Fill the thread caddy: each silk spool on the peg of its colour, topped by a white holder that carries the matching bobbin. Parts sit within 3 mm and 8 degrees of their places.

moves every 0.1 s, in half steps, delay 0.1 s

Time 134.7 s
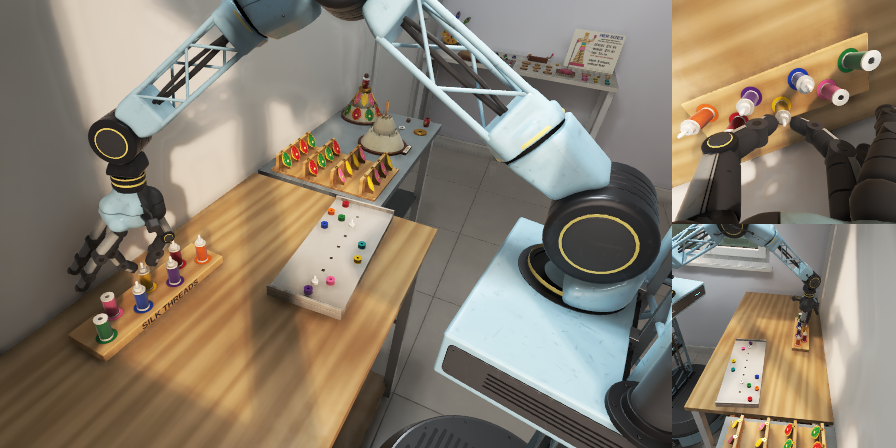C535 R408652422494600495424493436016t500479676i530620660m500518678r470617663e505515423

R500476500r500505496
R504468501r500505496
R510470506r500505496
R525480516
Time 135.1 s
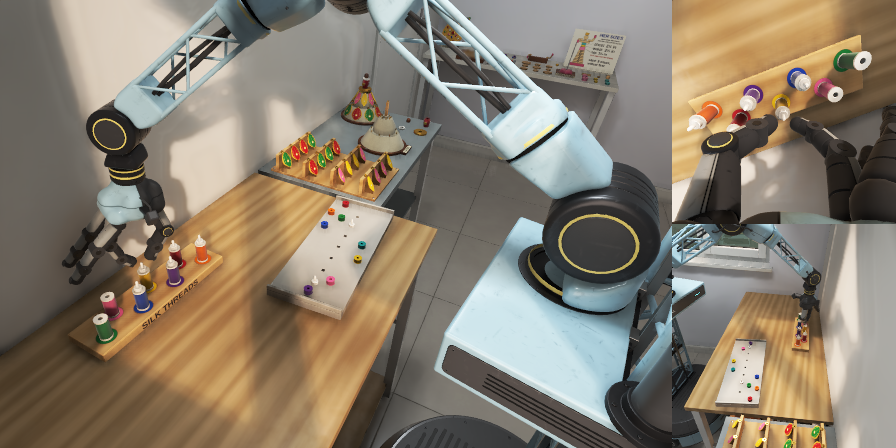C535 R409647422494600496424493436016t500479676i530624657m500518678r470622659e507511422

R542492526
R565498541r500502498
R581498549
R591500554
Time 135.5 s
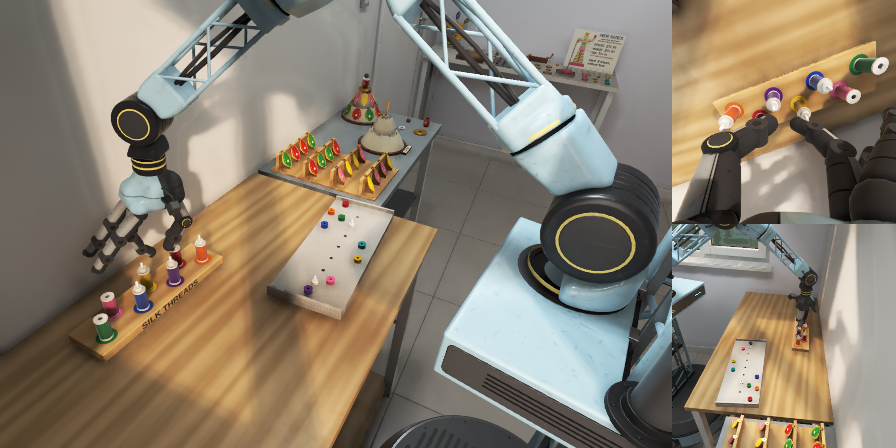C535 R421646430494600496424493436016t500479676i530624657m500518678r470623659e516505427

R593500554r500503497
R592500556
R594500556
R594500556
